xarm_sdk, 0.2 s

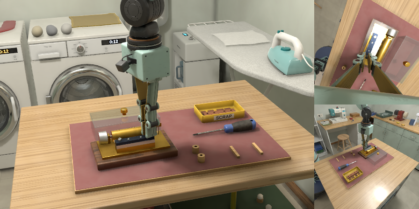R 582 -475 99, 0 0 -100, 34 -94 0, 9. Camera 755 580 652, -17 -90 -41, -98 20 -3
arm.set_servo_cartesian([582.3, -474.8, 98.9, -179.8, 0.2, 19.8])
arm.set_gripper_position(44)

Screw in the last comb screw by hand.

arm.set_servo_cartesian([583.4, -474.7, 98.9, -179.8, 0.2, -0.2])
arm.set_gripper_position(1)
